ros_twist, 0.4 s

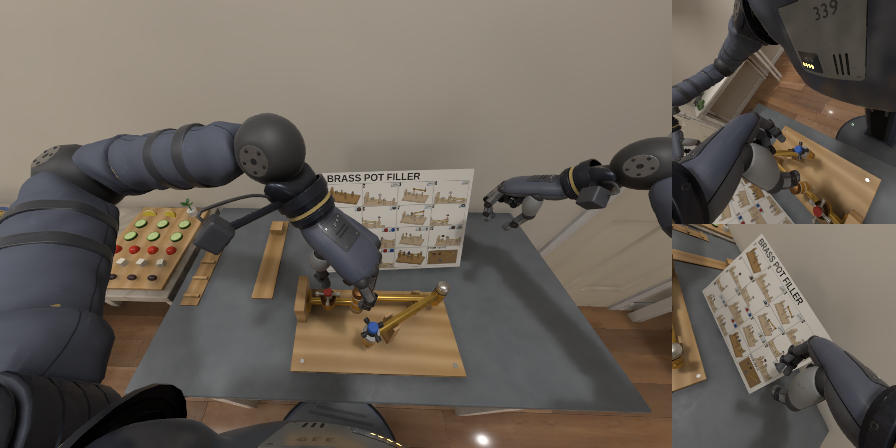R 540 -301 243, 0 0 -100, 70 71 0, 22, tips 15 29 124, 23 66 126, 7 65 125, -10 40 66, -22 39 60. L 282 26 297, 0 0 -100, 38 93 0, 32, tips 15 -15 125, 15 -79 125, 6 -43 74, -10 -40 66, -21 -40 60. Base. Camera 129 13 615, 67 11 -73, 16 -99 0

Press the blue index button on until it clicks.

finished: true
